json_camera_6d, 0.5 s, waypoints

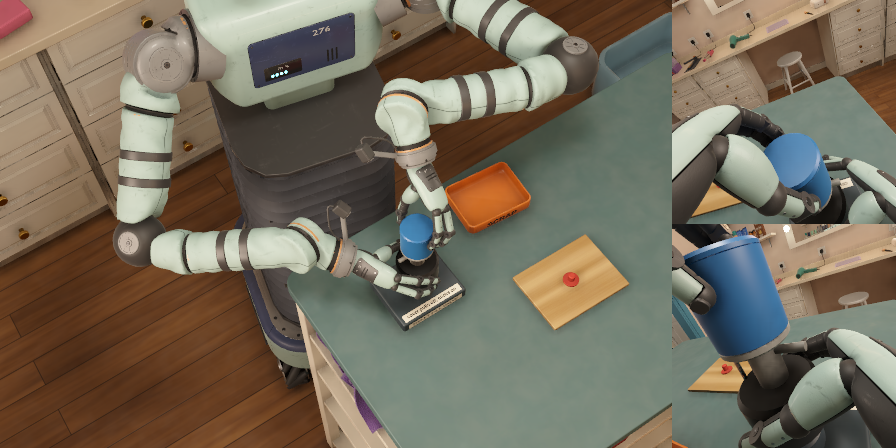R 138 64 1680, 82 -19 55, 49 72 -49, 78, tips 13 -6 104, 18 84 105, 3 85 105. L 130 12 1593, -19 73 66, -72 -56 41, 54, tips 13 -5 105, 18 -72 105, 4 -73 105. Camera 1565, -7 -52 -85
{"right": {"position": [0.138, 0.064, 1.680], "rotation": [0.305, -0.664, -0.683, 0.489, 0.724, -0.486], "gripper": 0.078, "thumb": [0.013, -0.006, 0.104], "index": [0.018, 0.084, 0.105], "middle": [0.003, 0.085, 0.105]}, "left": {"position": [0.130, 0.012, 1.593], "rotation": [-0.665, 0.396, -0.633, -0.721, -0.561, 0.406], "gripper": 0.054, "thumb": [0.013, -0.005, 0.105], "index": [0.018, -0.072, 0.105], "middle": [0.004, -0.073, 0.105]}}

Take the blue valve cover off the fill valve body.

{"right": {"position": [0.138, 0.065, 1.680], "rotation": [0.305, -0.664, -0.683, 0.487, 0.725, -0.487], "gripper": 0.048, "thumb": [0.016, 0.051, 0.091], "index": [0.017, 0.045, 0.101], "middle": [0.004, 0.062, 0.103]}, "left": {"position": [0.130, 0.012, 1.593], "rotation": [-0.665, 0.395, -0.634, -0.721, -0.560, 0.407], "gripper": 0.031, "thumb": [0.018, -0.058, 0.084], "index": [0.017, -0.036, 0.095], "middle": [0.004, -0.051, 0.100]}}
